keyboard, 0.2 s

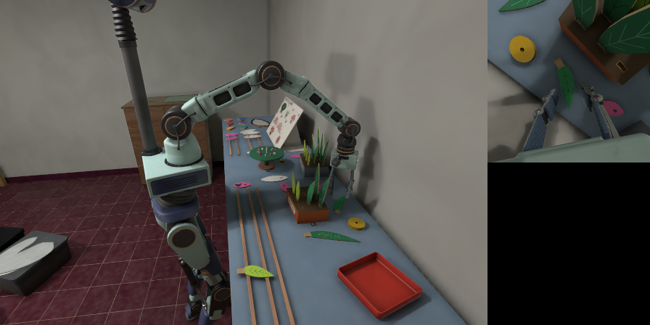R 378 578 883, 1 100 0, -89 1 45, 53. Base. Camera 1460, -2 43 90, 100 4 0

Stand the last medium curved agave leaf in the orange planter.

> d1 f14 s2 e4
